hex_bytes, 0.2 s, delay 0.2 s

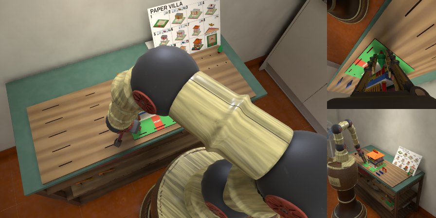R -79 923 399, 12 94 33, -94 -1 34, 27. Base. Camera 984, 5 88 47, 100 -6 0

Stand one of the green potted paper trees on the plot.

815809833800800800CFD800800800
